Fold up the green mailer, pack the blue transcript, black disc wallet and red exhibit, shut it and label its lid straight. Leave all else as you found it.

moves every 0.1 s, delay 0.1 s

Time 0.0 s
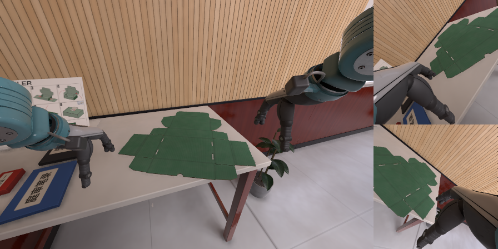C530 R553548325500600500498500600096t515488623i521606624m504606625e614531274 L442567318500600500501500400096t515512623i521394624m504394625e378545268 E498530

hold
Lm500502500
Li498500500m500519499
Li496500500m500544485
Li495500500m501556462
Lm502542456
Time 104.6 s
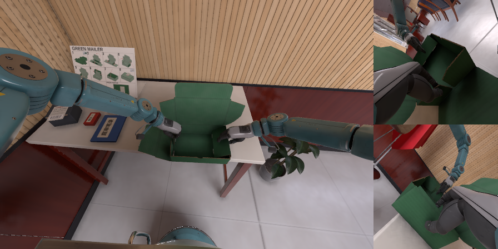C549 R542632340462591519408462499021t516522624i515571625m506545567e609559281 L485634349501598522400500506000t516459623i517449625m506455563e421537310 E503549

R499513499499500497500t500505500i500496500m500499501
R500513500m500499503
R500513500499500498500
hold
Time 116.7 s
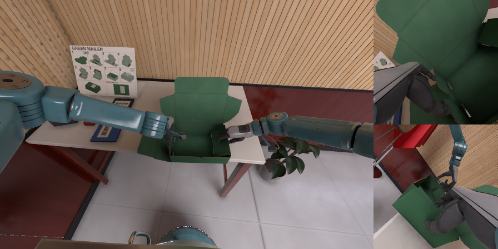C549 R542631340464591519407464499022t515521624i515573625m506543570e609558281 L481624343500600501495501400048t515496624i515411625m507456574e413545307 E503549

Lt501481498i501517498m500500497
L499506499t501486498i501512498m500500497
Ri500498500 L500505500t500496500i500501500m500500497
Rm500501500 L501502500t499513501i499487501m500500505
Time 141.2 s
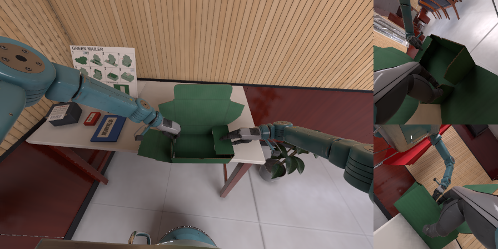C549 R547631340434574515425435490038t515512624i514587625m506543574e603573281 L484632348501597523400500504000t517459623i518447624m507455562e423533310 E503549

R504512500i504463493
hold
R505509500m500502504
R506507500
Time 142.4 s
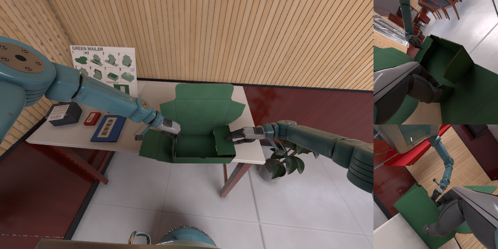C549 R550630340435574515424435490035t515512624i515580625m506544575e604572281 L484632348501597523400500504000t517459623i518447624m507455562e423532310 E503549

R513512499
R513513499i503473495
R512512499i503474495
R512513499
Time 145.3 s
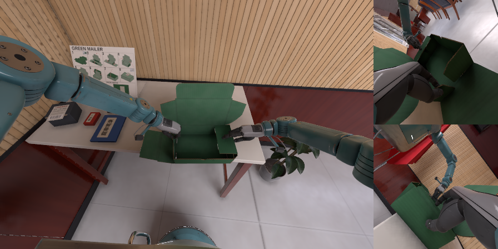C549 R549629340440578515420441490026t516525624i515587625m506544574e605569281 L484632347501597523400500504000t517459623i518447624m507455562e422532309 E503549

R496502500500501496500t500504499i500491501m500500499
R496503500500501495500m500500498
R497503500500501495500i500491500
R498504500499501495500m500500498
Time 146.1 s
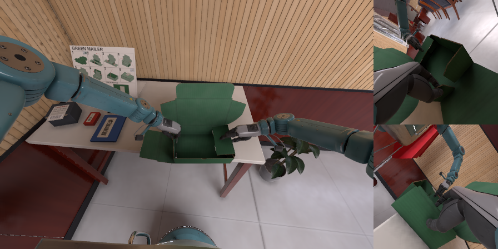C549 R547630340451586516413452492023t515527624i515586625m506544572e608564281 L484632348501597523400500504000t517459623i518447624m507455562e422532310 E503549

R499505500500501495500i501492500
R499506500500501495500t501502500
R499505500500501495500t501502500
Rt501503500i500494500
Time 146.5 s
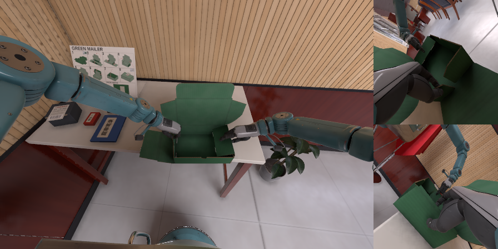C549 R547631340458589517409458493020t515528624i515582625m506544571e609561281 L484632348501597523400500504000t517459623i518447624m507455562e422532309 E503549

Rt501504499
Ri500495500
Rt500505499
hold
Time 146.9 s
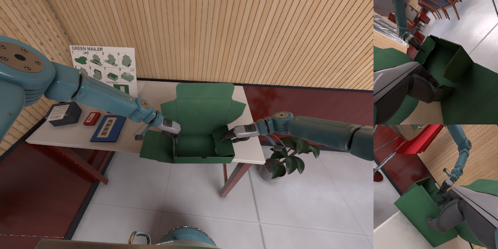C549 R547631340458589517409459493019t515529623i515581625m506544571e609561281 L484632348501597523400500504000t517459623i518447624m507455562e422532309 E503549

Rt501504500
R500502501499500499500
R499503500499500498500
R499504500500500496500t501505499i501495500
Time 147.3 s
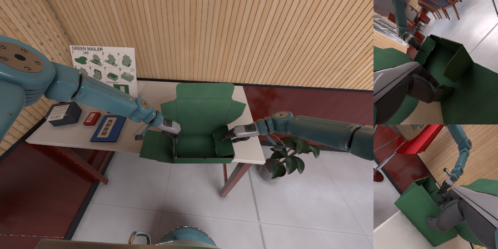C549 R547631340459590516409460494018t515529624i515580625m506544571e609561281 L484632348501597523400500504000t517459623i518447624m507455562e422532309 E503549

R499505499500501495500i500495500
R499506499500501495500
R499506499499501495500
R500507499499501495500i500495499
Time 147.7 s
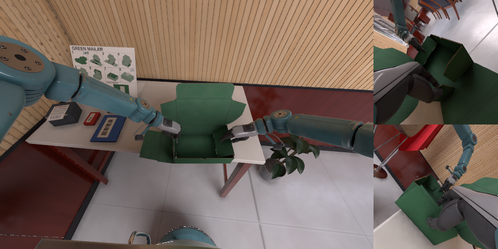C549 R547631340466592518406466495016t515530624i515579625m506544570e609558282 L484632348501597523400500504000t517459623i518447624m507455562e422532309 E503549

R500507499500501494500
R500507499500501494500
R500508499499501494500
R500508499499500494500m500500501
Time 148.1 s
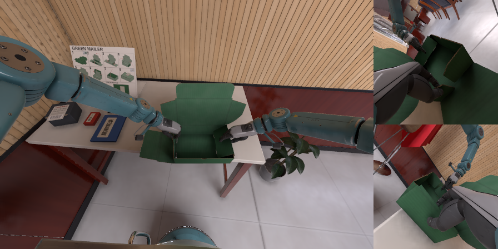C549 R547632340473595518404473496015t515531623i515580625m506544570e610555282 L484632348501597523400500504000t517459623i518447624m507455562e422532310 E503549

R501508499499500494500
R501508499499501494500i501494500
R501508499500501494500t500502500
R502509499500501494500
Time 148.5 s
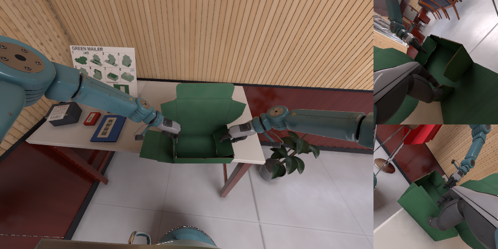C549 R547632340479596518402480497015t516532623i515580624m506544569e609552284 L484632348501597523400500504000t517459623i518447624m507455562e423532310 E503549

R502509500499501495500
R502509500
Ri501493500
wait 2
R502506499499499504500t500501500i500496500m500500501
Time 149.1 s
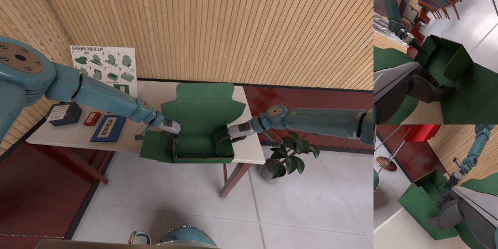C549 R547632340483597518402483498015t515532624i515581624m506544569e609550284 L484632348501597523400500504000t517459623i518447624m507455562e423532310 E503549

R502503499499498510500t500501500i500500501m500500501
R501501499499497512500t500499500i500501500m500500499
R500499499500497513500t501500500m500500499
R500497499500498514500t500499500i500501500
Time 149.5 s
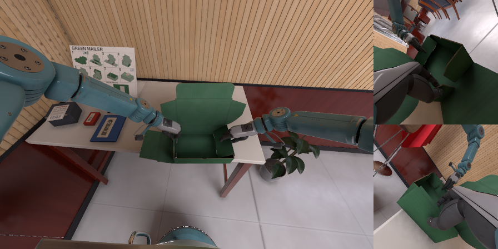C549 R547631340468593517405469495018t515530624i514582625m506544570e610557281 L484632347501597523400500504000t517459623i518447624m507455562e422532309 E503549

R500497500500498514500
R500497501500497514500t500490500i501506500m500500502
R499497501500497514500t500482499i501507500m500500503
R500498500500498514500t500481499m500500504
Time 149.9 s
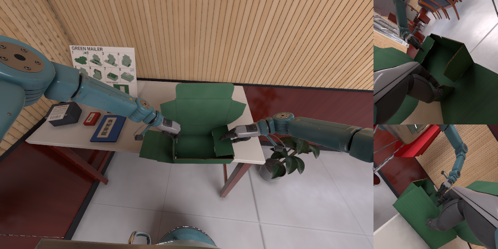C549 R547630339451586515413452492024t515526625i514585625m506544569e609563280 L484632347501597523400500504000t517459623i519447624m507455562e422532309 E503549

R500499500500498513500t500489500i501504501m500500503
R503500501500499508500t500498500m500500502
R505500501i501500500
R507501500m500500501
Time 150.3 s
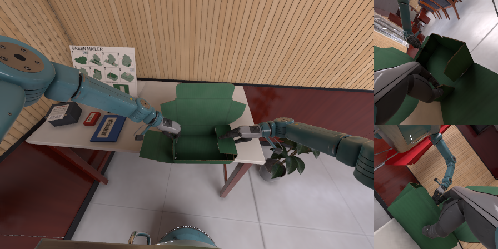C549 R547628339436576514423437490043t515510624i516593626m506544574e605569280 L484632347501597523400500504000t517459623i519447624m507455562e422532309 E503549

R507502500i500497500
R505505500
R503508501i500496501
R502510501i500495501
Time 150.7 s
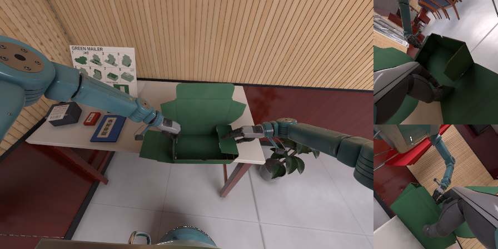C549 R549629339436576514423437490042t515511624i515593625m506544574e605570280 L484632348501597523400500504000t517459623i519447624m507455562e422532309 E503549

R502511500i500492501
R504509500i501488501
R505507500i501485501
R506507501i502483502
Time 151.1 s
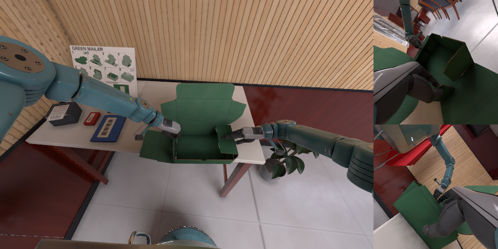C549 R550630339436575514424436489045t515511624i514599624m506544574e603572281 L484632348501597523400500504000t517459623i519447624m507455562e423532310 E503549

R506507501i502480502
R506507500i502478502
R507507500i502476502
R508507500i502474501
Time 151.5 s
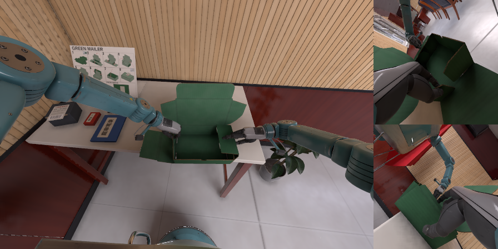C549 R551631340435575514424436489045t515511624i514599624m506544574e603572281 L484632348501597523400500504000t517459623i518447624m507455562e423532310 E503549

R507508500i502473501
R507509500i502472501
R507510500i503471500
R507510500i503470500
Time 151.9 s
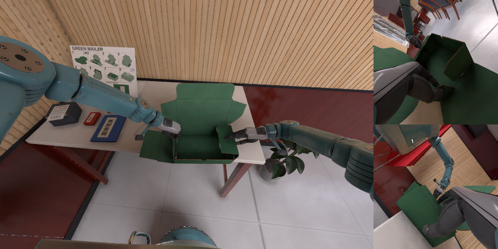C549 R553631340435574514424436489044t515511624i514597624m506544574e603572281 L484632348501597523400500504000t517459623i518447624m507455562e423532310 E503549

R507511500i504468500
Ri504467500
Ri504466499
Ri503464499
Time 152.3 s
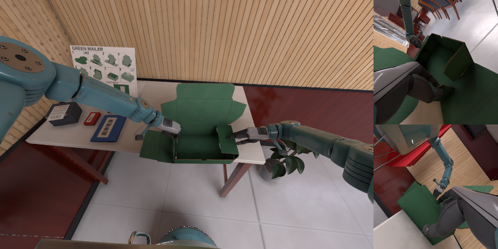C549 R555630340434574514425435489043t515511624i514595624m506544574e602573281 L484632348501597523400500504000t517459623i518447624m507455562e423532310 E503549

Ri503463498
R505511500i503462498 Lt506484493
Ri504462497
Ri504461497
hold
hold
hold
Ri504462496
hold
Ri504462496
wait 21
R506513499500500495500
R507512498501500495500i503462495
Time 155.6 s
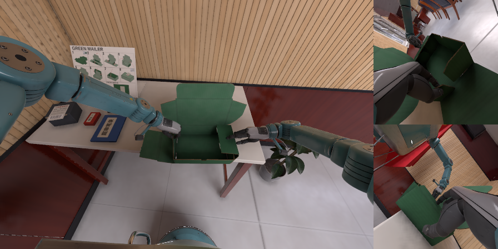C549 R555630340434573514425435489042t515511624i515593625m506544574e602573281 L484632348501597523400500504000t518459623i518447624m507455562e423532310 E503549

R508512498501501495500
R507512498501501495500
R507512499502501494500
R508512499i504464496
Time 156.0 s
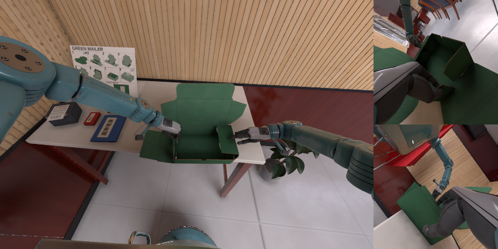C549 R556630340434574516425435488041t515511624i514591625m506544574e604572280 L484632348501597523400500504000t518459623i518447624m507455562e423532310 E503549

R509513499501500494500
R508513499502500495500
R508513499502501495500
R508513499501501494500
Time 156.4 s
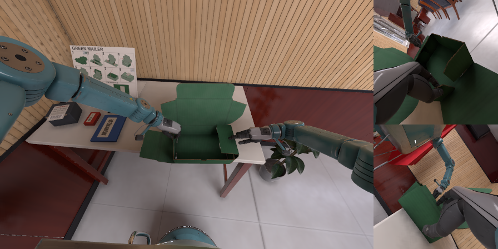C549 R557630340435574519424437486041t515511624i513590625m506544574e605571279 L484632348501597523400500504000t518459623i518447624m507455562e423532310 E503549

hold
Ri506465497
Ri506466497
hold
hold
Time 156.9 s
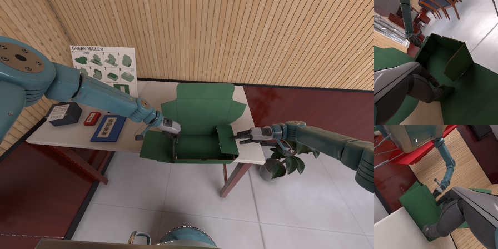C549 R558630340436574520423438486041t515511624i514591625m506544574e606571279 L484632348501597523400500504000t518459623i519447624m507455562e423532310 E503549

R504514498
hold
hold
hold
hold
hold
hold
hold
hold
hold
Ri505465496
hold
hold
hold
hold
Ri505465496
hold
hold
hold
hold
hold
hold
hold
Ri505465496
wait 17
Ri504465496
hold
hold
hold
hold
hold
hold
hold
hold
hold
hold
R501509494496506494500i503475499
R499504491492513494500t500503500i503476499
